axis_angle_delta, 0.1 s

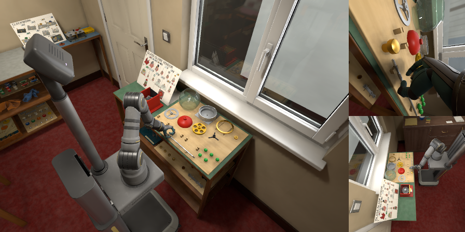R 419 117 830, 1 -50 -87, 100 1 0, 9, tips 15 24 90, 15 54 92, 6 36 62. Base. Camera -118 -490 1920, 46 50 -74, 73 -68 0

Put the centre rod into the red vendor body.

position: 0.0 -0.8 -1.3; rotation: 0.75 0.01 0.66 0.1; thumb: 0.0 -0.1 0.0; index: 0.0 0.0 0.0; middle: 0.0 0.0 0.0
